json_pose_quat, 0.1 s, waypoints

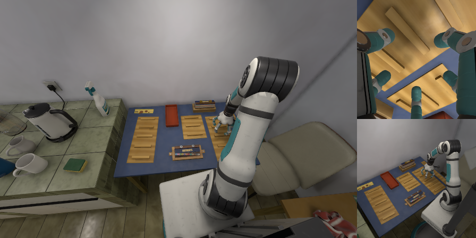R 456 -262 107, 0 0 -100, 24 97 0, 93, tips 0 -59 147, 49 -16 147, 31 43 147, -30 41 147, -48 -16 147. Base. Camera 16 166 844, 62 -16 -77, -24 -97 0
{"arm": {"position": [0.456, -0.262, 0.107], "rotation": [0.000, 0.121, 0.993, 0.002], "gripper": 0.093, "thumb": [0.000, -0.059, 0.147], "index": [0.049, -0.016, 0.147], "middle": [0.031, 0.043, 0.147], "ring": [-0.030, 0.041, 0.147], "little": [-0.048, -0.016, 0.147]}, "base": [0.000, 0.000, 0.000]}

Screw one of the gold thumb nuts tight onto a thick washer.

{"arm": {"position": [0.482, -0.352, 0.107], "rotation": [-0.001, 0.191, 0.982, -0.003], "gripper": 0.060, "thumb": [0.000, -0.043, 0.147], "index": [0.031, -0.010, 0.147], "middle": [0.020, 0.028, 0.147], "ring": [-0.019, 0.026, 0.147], "little": [-0.031, -0.010, 0.147]}}
